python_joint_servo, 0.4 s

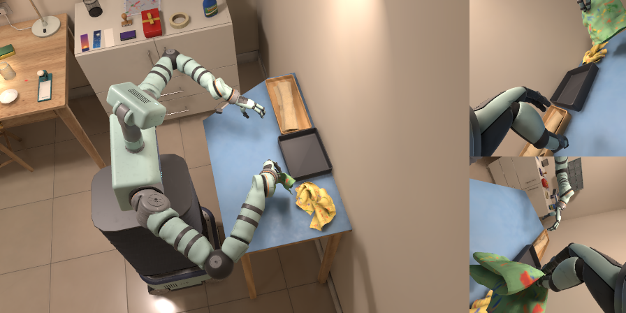R joints 74 73 -50 111 114 -54 -32, 534 -142 215, 51 11 -86, 0 99 12, 0, tips 12 29 106, 17 43 106, 3 41 106. L joints 48 75 -40 127 58 -56 63, 516 198 133, 31 -15 -94, -85 40 -34, 58, tips 13 -4 104, 18 -74 105, 3 -74 105. Torso joints 223. Base. Camera 353 -902 1616, 2 53 -85, 98 -19 -9
right.servo_j([1.289, 1.266, -0.877, 1.929, 1.984, -0.949, -0.552])
right.gripper.move(0.000)
right.move_thumb(0.012, 0.029, 0.106)
right.move_index(0.017, 0.043, 0.106)
right.move_middle(0.003, 0.041, 0.106)
left.servo_j([0.835, 1.312, -0.693, 2.211, 1.010, -0.982, 1.103])
left.gripper.move(0.058)
left.move_thumb(0.013, -0.004, 0.104)
left.move_index(0.018, -0.074, 0.105)
left.move_middle(0.003, -0.074, 0.105)
torso.move(0.223)
base.move(0.000, 0.000, 0.000)

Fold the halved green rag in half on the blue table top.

right.servo_j([1.210, 1.441, -0.837, 2.015, 2.113, -0.938, -0.667])
right.move_thumb(0.014, 0.044, 0.101)
right.move_index(0.017, 0.034, 0.103)
right.move_middle(0.004, 0.035, 0.104)
left.servo_j([0.835, 1.311, -0.694, 2.210, 1.010, -0.983, 1.103])
left.move_thumb(0.012, -0.004, 0.104)
left.move_index(0.018, -0.075, 0.105)
left.move_middle(0.003, -0.075, 0.105)
